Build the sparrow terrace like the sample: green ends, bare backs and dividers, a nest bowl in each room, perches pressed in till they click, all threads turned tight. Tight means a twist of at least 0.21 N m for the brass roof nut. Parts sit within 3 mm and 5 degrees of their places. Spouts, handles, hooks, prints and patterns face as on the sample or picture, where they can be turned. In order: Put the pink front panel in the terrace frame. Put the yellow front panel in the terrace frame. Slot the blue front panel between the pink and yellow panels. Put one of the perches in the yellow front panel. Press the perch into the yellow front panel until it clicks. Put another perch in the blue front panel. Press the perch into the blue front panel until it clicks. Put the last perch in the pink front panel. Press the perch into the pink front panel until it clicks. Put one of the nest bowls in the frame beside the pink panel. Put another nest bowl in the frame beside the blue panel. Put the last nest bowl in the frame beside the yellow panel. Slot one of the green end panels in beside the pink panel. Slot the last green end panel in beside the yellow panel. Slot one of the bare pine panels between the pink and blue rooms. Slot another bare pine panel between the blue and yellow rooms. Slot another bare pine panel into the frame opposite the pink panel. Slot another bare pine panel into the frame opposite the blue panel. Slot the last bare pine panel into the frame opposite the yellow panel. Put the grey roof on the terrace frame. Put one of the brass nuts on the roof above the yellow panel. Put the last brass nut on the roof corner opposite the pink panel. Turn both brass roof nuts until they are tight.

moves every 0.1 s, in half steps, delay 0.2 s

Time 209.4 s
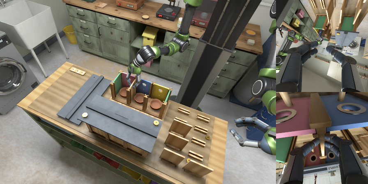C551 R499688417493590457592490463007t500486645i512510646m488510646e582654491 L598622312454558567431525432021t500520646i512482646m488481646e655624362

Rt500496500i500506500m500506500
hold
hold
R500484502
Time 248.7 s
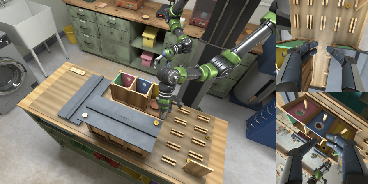C551 R541670439447571453581558495022t500480645i512519647m488519646e573633549 L547669351526597504460514409023t500521645i512481647m488481647e616630402

L576512393494502491500
L574516391494502491500
L572518391493500493500
L569522390493500493500
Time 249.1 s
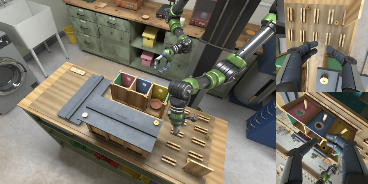C551 R541670439447571453581558495022t500480645i512519647m488519646e573633549 L560671332531595500460514409023t500521645i512481647m488481647e621631395

L567524390490500492500
L565526389490500490500
L562526393490498490500
L551522412492498491500
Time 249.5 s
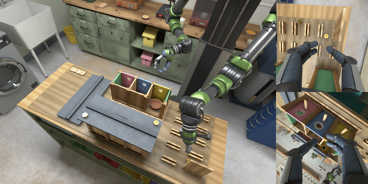C551 R541670439447571453581558495022t500480645i512519647m488519646e573633550 L573675313536593497461512409023t500521645i512481647m488481647e625629387

L538518437494498493500
L523510465
L511502483
hold
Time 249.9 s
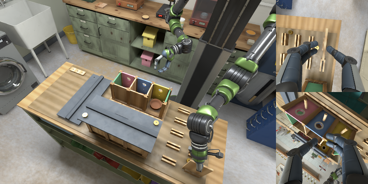C551 R541670439447571453581558495022t500480645i512519647m488519646e573633550 L582679296542591493463510408023t500521645i512481647m488481647e625624379

L502498500498500500500
hold
L502500502
hold
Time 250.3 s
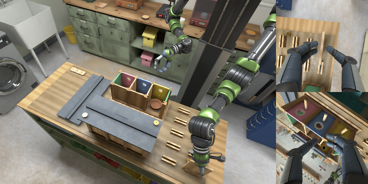C551 R541670439447571453581558495022t500480645i512519647m488519646e573633550 L583679294542590493463510408023t500521645i512481647m488481647e625623378

hold
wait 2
L501498504
hold
hold
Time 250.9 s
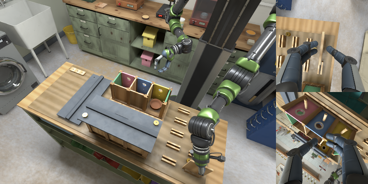C551 R541670439447571453581558495022t500480645i512519647m488519646e573633550 L583680294542590492463509408023t500521645i512481647m488481647e625623378

hold
L502522502
L503544504t500497500i500503500m500503500
L503558505t500496499i500503499m500504499
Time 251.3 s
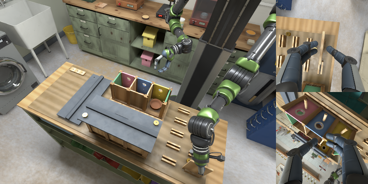C551 R541670439447571453581558495022t500480645i512519647m488519646e573633550 L583680294542590492463509408023t500521645i512481647m488481647e625624378

L503556504500498500500t500497500i500503500
L503548504t500495499i500504499m500505499
L502538502t500501500i500499500m500501500
L503524504t500500501i500500501
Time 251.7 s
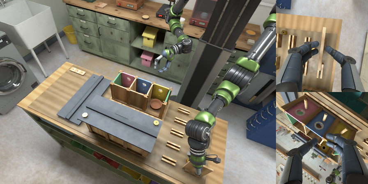C551 R541670439447571453581558495022t500480645i512519647m488519646e573633550 L583690294543590493464510407016t500517645i512484646m488484646e624623377

Lt500501501i500499501
L502502502m500499500
Lt500496500i500504500m500503500
Lt500494500i500506500m500504501
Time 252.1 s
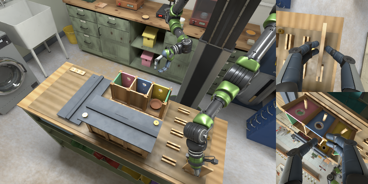C551 R541670439447571453581558495022t500480645i512519647m488519646e573633550 L583694295543590493464510407015t500517646i512484647m488485646e623621376

hold
Lt500494500i500506500m500505500
Lt500494500i500506500m500506500
Lt500499499i500501499m500504499
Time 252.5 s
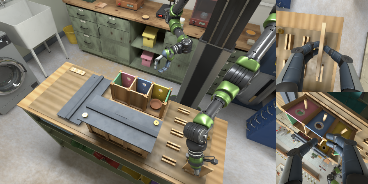C551 R541670439447571453581558495022t500480645i512519647m488519646e573633550 L583694295543590493464510407007t500512646i512488647m488488647e623621376

Lt500494496i500506497m500505497
Lt500488493i500510495m500509495
L502494502t500483492i500513495m500511495
L502474502i500512495
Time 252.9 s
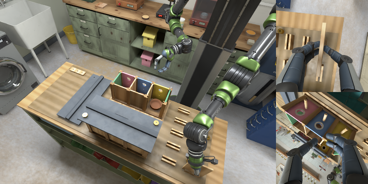C551 R541670439447571453581558495022t500480645i512519647m488519646e573633550 L583694295543590493464510407004t500511646i512490647m488490647e623621376

L499452506t500485493
L492434522m500512495
L481426545500502498500
L467422570
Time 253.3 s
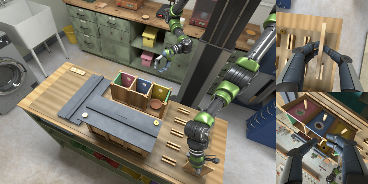C551 R541670439447571453581558495022t500480645i512519647m488519646e573633550 L583689295543590493464509407003t500510645i512490647m488490647e624622377

L457424590
L454428603
L451434610
L450442612
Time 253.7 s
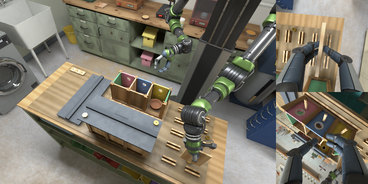C551 R541670439447571453581558495022t500480645i512519647m488519646e573633550 L577676307543590492463509408002t500510645i512490647m488490647e624627384

L448446613
L448450613500500500500
L446450613500500502500
L444452614
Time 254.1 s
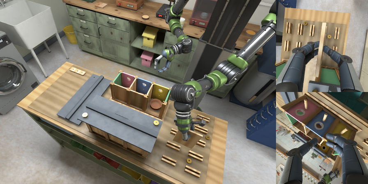C551 R541670439447571453581558495022t500480645i512519647m488519646e573633550 L567666327543590492463509408002t500510645i512490647m488490647e621630393

L443450612
L443450612
L441450610
L441450610
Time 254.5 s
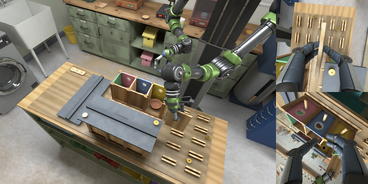C551 R541670439447571453581558495022t500480645i512519647m488519646e573633549 L556657346542590491462509408002t500510645i512490647m488490647e616630401

L441452612
L441458612
L441466610
L448474594
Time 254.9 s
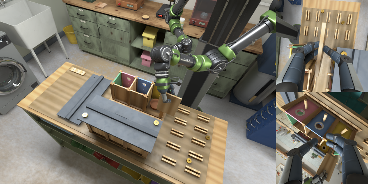C551 R541670439447571453581558495022t500480645i512519647m488519646e573633549 L545649366542590491462509408002t500510645i512490647m488490647e608625409

L460484575
L476494550
L486502531t500486494i500513494
L493510516
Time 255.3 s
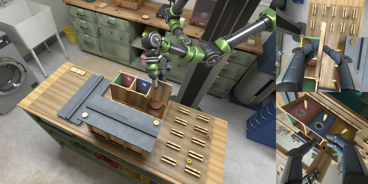C551 R541670439447571453581558495022t500480645i512519647m488519646e573633549 L536645382543590491463509408002t500510645i512490647m488490647e601619416

L498514509
hold
hold
L502500502
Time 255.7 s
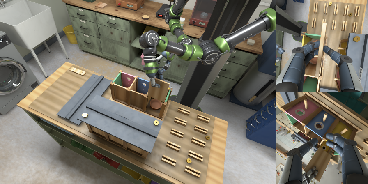C551 R541670439447571453581558495022t500480645i512519647m488519646e573633549 L534647385543590492463509408002t500510645i512490647m488490647e599618418

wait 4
L504498499
L506498499
hold
hold
hold
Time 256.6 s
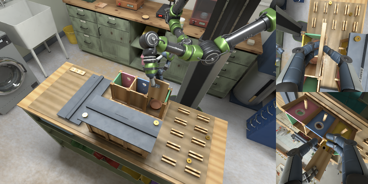C551 R541670439447571453581558495022t500480645i512519647m488519646e573633549 L534647385543590492463509408002t500510645i512490647m488490647e599618418

L504500499502498500500
L502504500504496499500
L502506500504496499500
L502510500
L504510499
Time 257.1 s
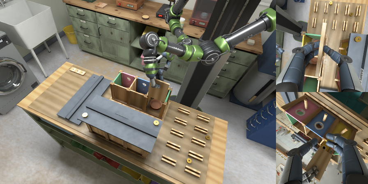C551 R541670439447571453581558495022t500480645i512519647m488519646e573633549 L534648385543590493464510407002t500510645i512490647m488490647e599618418

L504512499
L504512501
L502510502
L502508502
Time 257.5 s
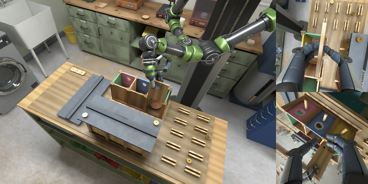C551 R541670439447571453581558495022t500480645i512519647m488519646e573633549 L534650385543590494465511407002t500510645i512490647m488490647e599618417

L502502502500500500500
hold
hold
L504520499
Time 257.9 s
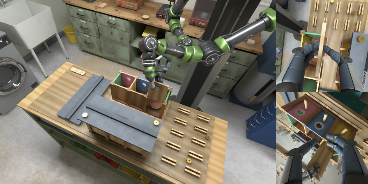C551 R541670439447571453581558495022t500480645i512519647m488519646e573633549 L534652385543590494465511407002t500510645i512490647m488490647e600618417

L504546499
L504574499
L504588501
L504596501
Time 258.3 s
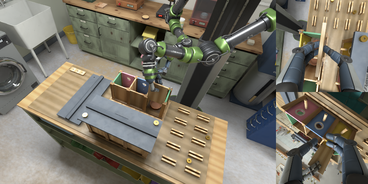C551 R541670439447571453581558495022t500480645i512519647m488519646e573633549 L534657385544590495465511407002t500510645i512490647m488490647e600619417

L504598501
L504594501
L504586501
L504566499
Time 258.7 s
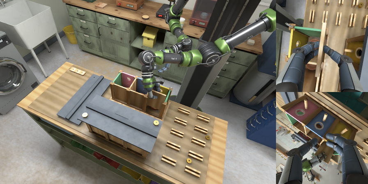C551 R541670439447571453581558495022t500480645i512519647m488519646e573633549 L534673385544590495465512407002t500510645i512490647m488490647e601620418

L506546499
L506532499
L506526501
L506524499
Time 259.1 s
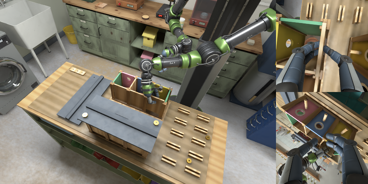C551 R541670439447571453581558495022t500480645i512519647m488519646e573633549 L534685385544590495465512407002t500510645i512490647m488490647e600619418

L506522499
hold
hold
hold
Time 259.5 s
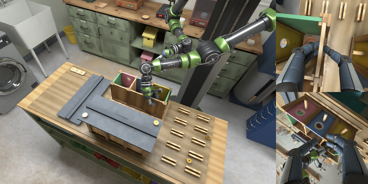C551 R541670439447571453581558495022t500480645i512519647m488519646e573633549 L534689385543590495465511407002t500510645i512490647m488490647e600618417

R493490495499506496500t500495500i500505500m500505500 L506500499t500490496i500510496m500509496
R479478488500514492500t500487500i500513500m500514500 Lt500497499i500503499m500503499
R461464481501522485500t500486500i500513500 Lt500501500i500499500m500499500
R450456477503526483500t500490500i500510500 Lt500502500i500498500m500498500
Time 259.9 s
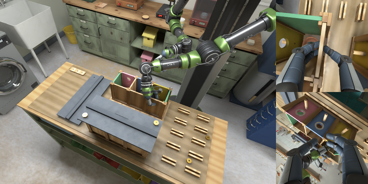C551 R540669439447571454582557493026t500478645i512521647m488521646e574634549 L534690385543590495465511407003t500510645i512490647m488490647e599618417

R453458479501524485500m500505500 Lt500503500i500497500m500497500
R464466483502518489500 L504494499t500504500i500496500m500496500
R480480492501512494500 L500472502t500508500i500493500m500493500
R491490498 L502446502
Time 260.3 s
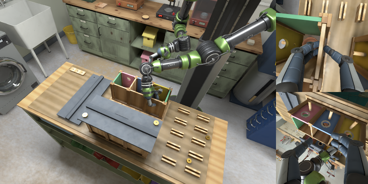C551 R532663435448577462585549482049t500466645i512532647m488532646e587641539 L534690384543590495465511407008t500513645i512488647m488487647e600618417

L513422495496498501500
L531412483490496502500
L559426461479492506500
L588446443467490509500
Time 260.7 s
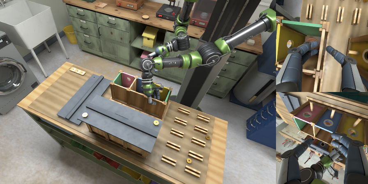C551 R529661434449578464586547479050t500466645i512533647m488533646e590644533 L535681384543590494465510407021t500520645i512482647m488481647e602621418

L610466437460490506500
L618476439456494503500
L614484448455500499500
L608488458452504496500
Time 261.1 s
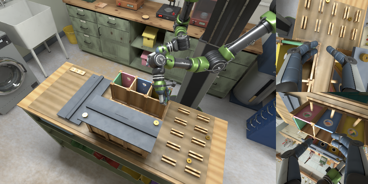C551 R530661434448578464586547479050t500466645i512533647m488533646e589644533 L549671374539589479470491405022t500520645i512481647m488481647e615633418

L594490471453510491500
L582494481454514487500
L566496493458520486500
L556500503460522486500
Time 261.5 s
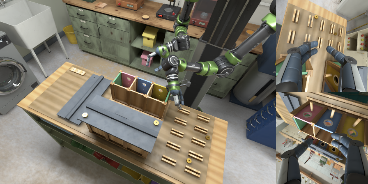C551 R530661434448578464586547479050t500466645i512533647m488533646e590644533 L567669367540579454466466412022t500520645i512481647m488481647e633645422

L544502515464526485500
L534504528464528485500
L526506539467532486500
L523508550469534488500
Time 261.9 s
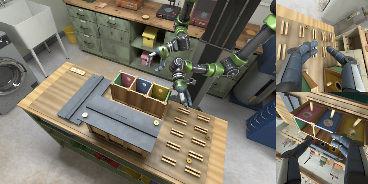C551 R530661434448578464586547479050t500466645i512533647m488533646e590644533 L576669367538562432451451428022t500520645i512481647m488481647e647651426

L519510563471534490500
L516510578472534492500
L515510595471534496500
L515506611467534501500
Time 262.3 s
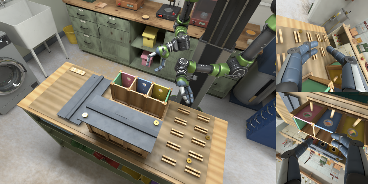C551 R530661434448578464586547479050t500466645i512533647m488533646e590644533 L579670376527545415435443450022t500520645i512481647m488481647e661653429

L517500623466528505500
L516492629464522512500
L514482630463512518500
L511476624464506522500
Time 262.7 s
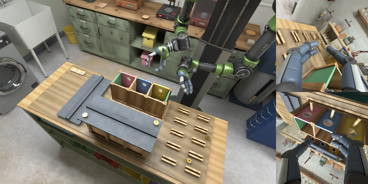C551 R530661434448578464586547479050t500466645i512533647m488533646e590644533 L581670396509527404427436476022t500520645i512481647m488481647e671654429

L507476605469502521500
L506480578478500515500
L505486544487498509500
L504492520
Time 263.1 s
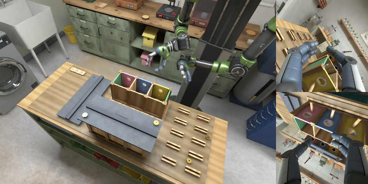C551 R530661434448578464586547479050t500466645i512533647m488533646e590644533 L582666416502506400435425494022t500520645i512481647m488481647e667654432

hold
hold
L502500500
hold
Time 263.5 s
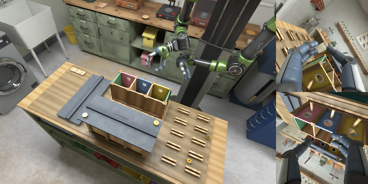C551 R530661434448578464586547479050t500466645i512533647m488533646e590644533 L583665420502503400437423497022t500520645i512481647m488481647e664654434

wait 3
R504498497 L500500500
hold
hold
R502500500
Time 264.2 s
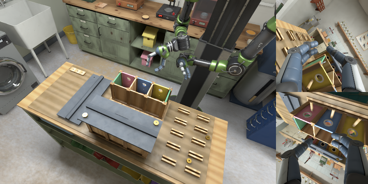C551 R530661434448578464586547479050t500466645i512533647m488533646e590644533 L583665420502503400437423496022t500520645i512481647m488481647e664654434

hold
hold
B500497501
B502490503
L500500500498500500500 B504480507
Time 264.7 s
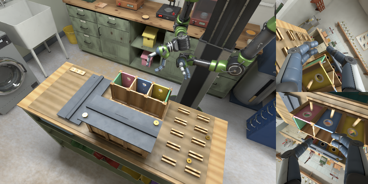C551 R530661434448578464586547479050t500466645i512533647m488533646e589644533 L582665420503503400437423496022t500520645i512481647m488481647e664654434

B506470511
B507460515
L491500504500500500500 B509452517
B510446519
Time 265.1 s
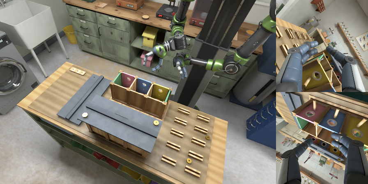C551 R523660435449578463586548481050t500466645i512533647m488533646e581644535 L576665422505502400437422495022t500520645i512481647m488481647e657654438

B511443521
B512441522
B512441522
B511443521
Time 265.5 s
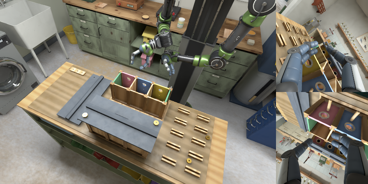C551 R502661438451578460587547486050t500466645i512533647m488533646e557644541 L556665429511502401437422492022t500520645i512481647m488481647e639654448

B510447519
B509453517
B508460515
B506469512
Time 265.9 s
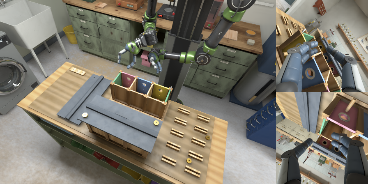C551 R482661439454578457588547491050t500466645i512533647m488533646e530644545 L536665433517502401438423488022t500520645i512481647m488481647e617654457

B504478508
B502489504
hold
hold
